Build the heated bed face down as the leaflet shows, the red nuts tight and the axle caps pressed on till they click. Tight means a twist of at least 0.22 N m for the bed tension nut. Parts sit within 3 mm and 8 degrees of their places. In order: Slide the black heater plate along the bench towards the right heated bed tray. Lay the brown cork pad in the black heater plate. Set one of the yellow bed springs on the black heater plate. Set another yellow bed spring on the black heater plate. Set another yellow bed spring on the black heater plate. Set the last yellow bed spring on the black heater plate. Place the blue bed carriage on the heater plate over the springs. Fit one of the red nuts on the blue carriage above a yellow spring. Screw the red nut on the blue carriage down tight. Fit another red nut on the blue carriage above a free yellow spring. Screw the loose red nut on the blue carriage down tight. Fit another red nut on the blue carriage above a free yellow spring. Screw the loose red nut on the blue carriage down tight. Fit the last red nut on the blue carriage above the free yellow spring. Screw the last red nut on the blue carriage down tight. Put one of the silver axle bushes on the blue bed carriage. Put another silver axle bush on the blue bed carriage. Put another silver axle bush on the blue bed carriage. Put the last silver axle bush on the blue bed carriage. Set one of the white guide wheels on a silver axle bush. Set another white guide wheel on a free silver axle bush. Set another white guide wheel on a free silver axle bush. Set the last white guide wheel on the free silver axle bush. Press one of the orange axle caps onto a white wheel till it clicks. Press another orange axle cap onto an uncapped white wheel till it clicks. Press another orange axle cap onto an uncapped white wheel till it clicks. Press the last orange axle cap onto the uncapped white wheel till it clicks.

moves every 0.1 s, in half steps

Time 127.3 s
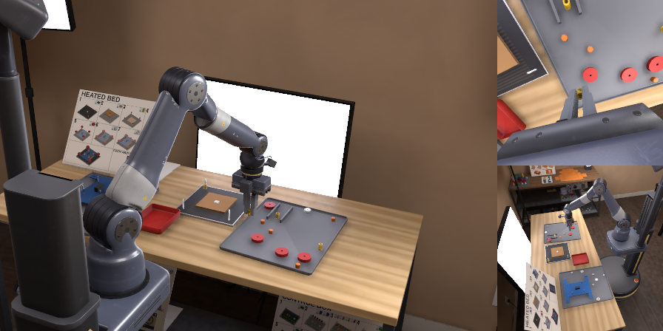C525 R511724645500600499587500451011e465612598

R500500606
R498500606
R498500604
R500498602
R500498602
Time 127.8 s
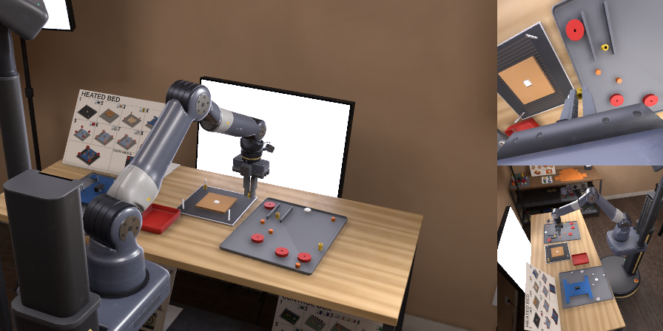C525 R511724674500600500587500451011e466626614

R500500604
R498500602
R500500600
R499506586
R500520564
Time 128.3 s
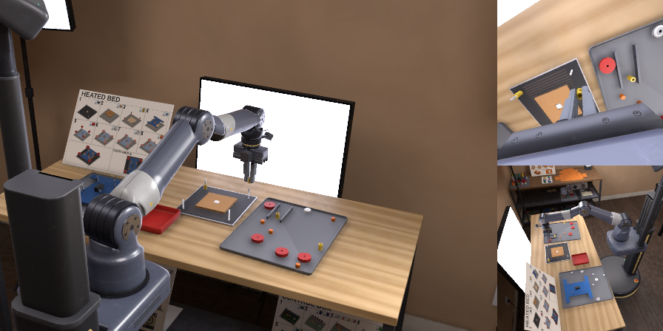C525 R511725701499600499587500451011e468650631

R502528542
R501526518
R500518504
hold
R500502496500502500500
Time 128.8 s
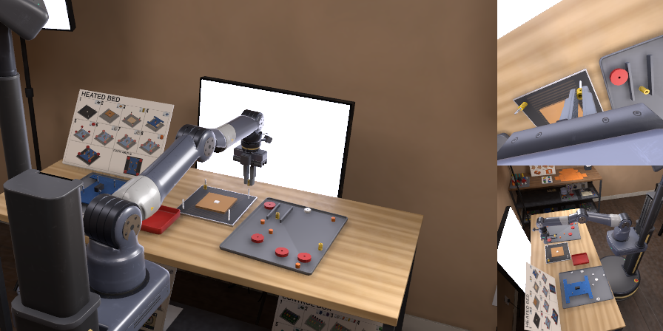C525 R511730707500600500587500451011e469663635

hold
R500498498
hold
R498498498
hold
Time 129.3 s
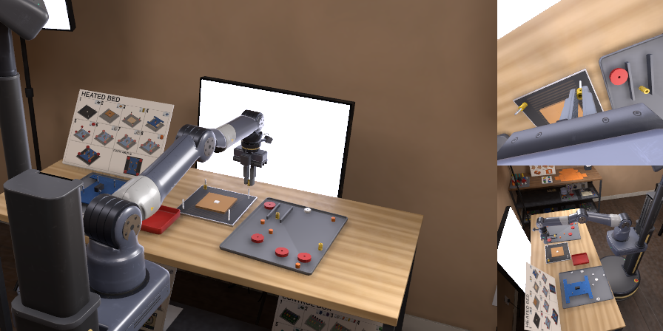C525 R511730707500600500587500450011e469663634

hold
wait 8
R500500496
R500504496
R500508498
R498510498
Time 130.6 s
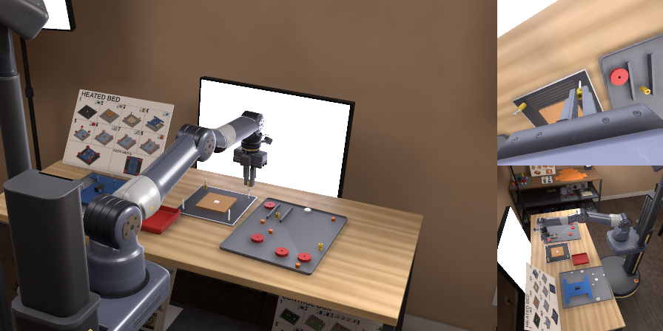C525 R511732707500600500587500450011e469663634

R498510498
R498508498
R500510498
R500510498
R500510498
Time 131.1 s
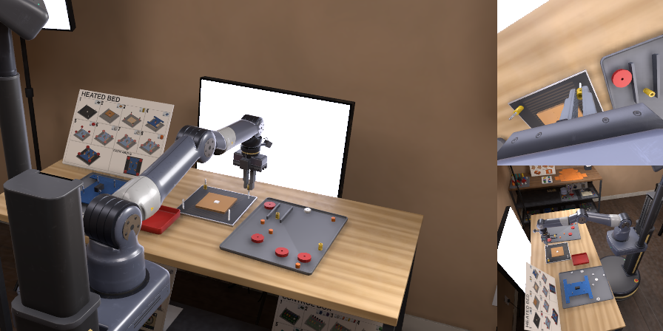C525 R511735707500600500587500450011e469664635

R500510498
R500510498
R498508498
R498508498
R500510498
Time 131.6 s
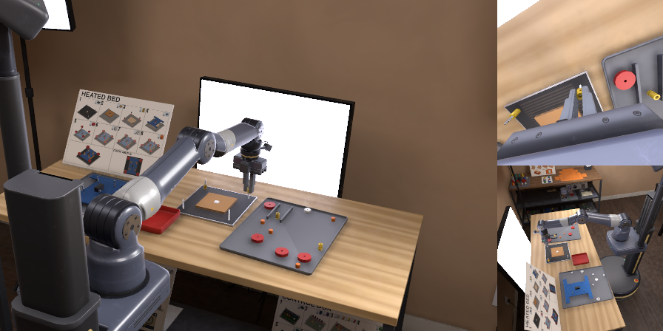C525 R511738707500600500587500450011e469665635

R500510498
R500510498
R498510498
R500510498
R500508498
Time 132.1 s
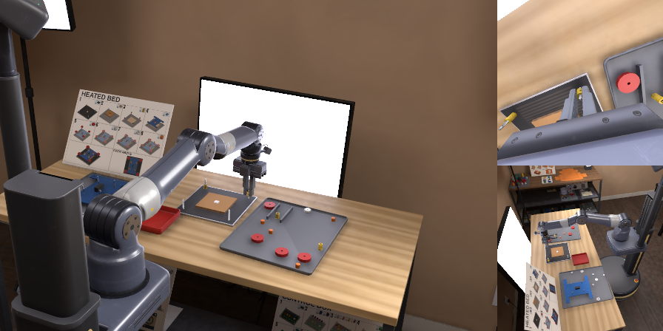C525 R511741707500600500587500450011e469666635

R500508498
R498510498
hold
R500502498
R500498498
hold
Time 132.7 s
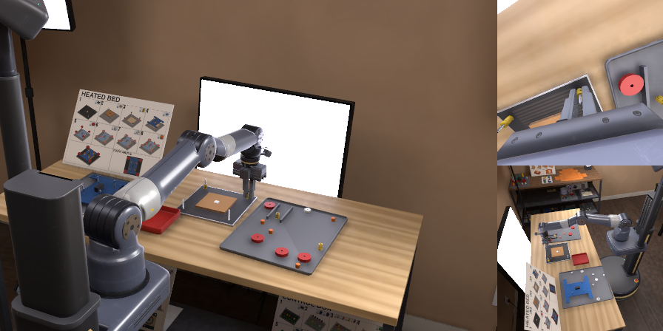C525 R511743707500600500587500450011e469667635

R500498498500500500515
R500498498500500500512
hold
hold
hold
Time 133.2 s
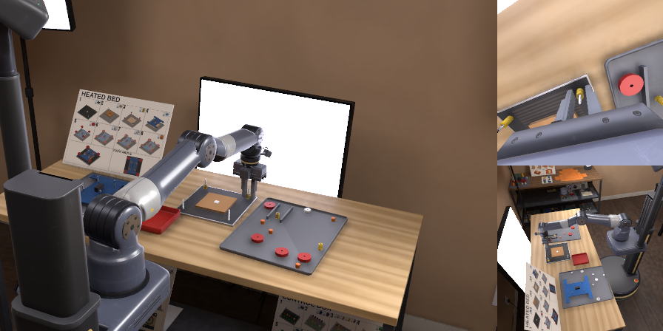C525 R511743707500600500587500450023e469667635

R500484498
R500464498
R504438492500502500500
R511418481500506500506
R527426457500516500500
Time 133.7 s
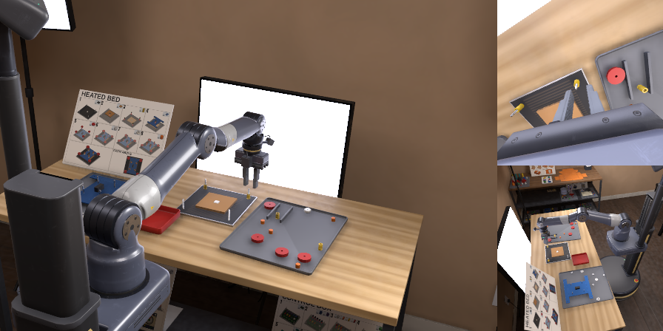C525 R513729704500600500585500447029e469660633

R544452432500528500500
R555478417500534500500
R557492413500536500500
R557498413500536500500
R557498415500534500500
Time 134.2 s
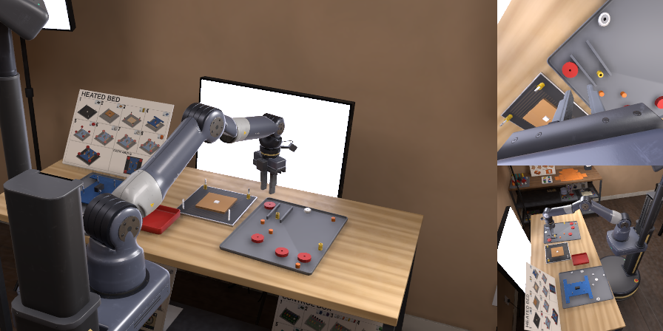C525 R528725682500600500564501423029e475642621

R557498413500534500500
R557498413498536500500
R557498413498536500500
R557498415500536500500
R557498413500536498500
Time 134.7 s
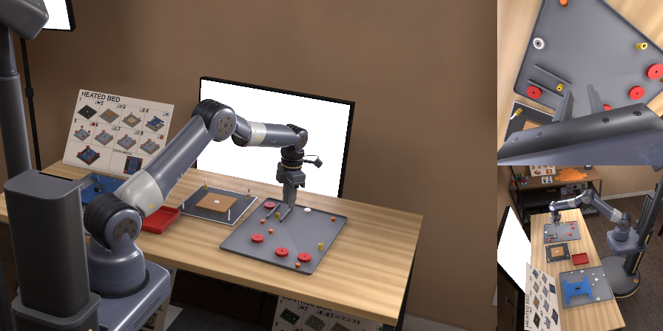C525 R542725661500600500538500407029e483636609

R555498415500534498500
R557498413500534500500
R557498415500536500500
R555504417498536500500
R553510417498534500500
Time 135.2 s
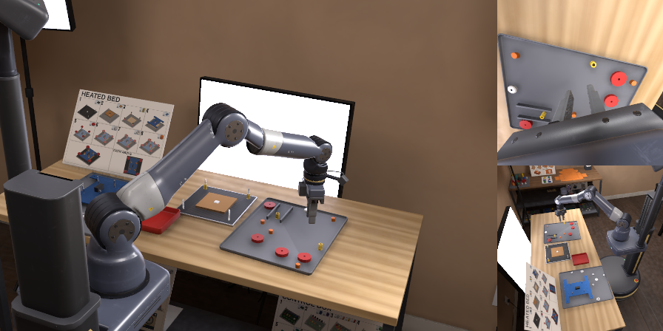C525 R559726636500600500502500400029e490634598

R542526434500526500500
R526544459500516498500
R511546483
R502534494500502500500
R498518498
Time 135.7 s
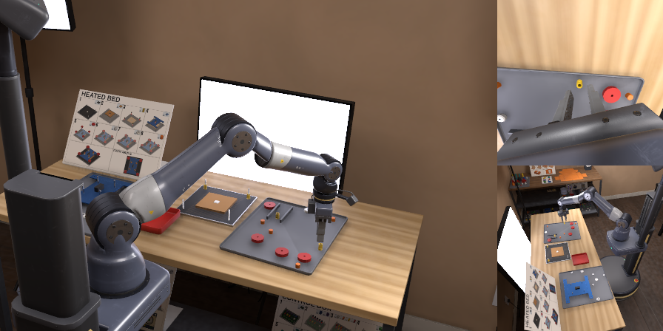C525 R564735628500600500491500400029e496640594

hold
hold
hold
hold
hold
R498498500
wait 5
R498516500
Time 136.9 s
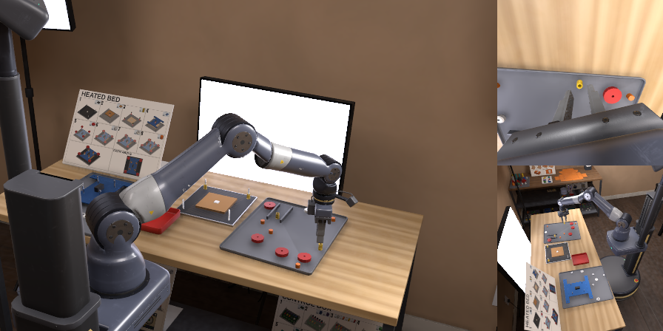C525 R564736628500600500491500400029e496640594

R498534498
R498536498
R500526498
R500514500
hold
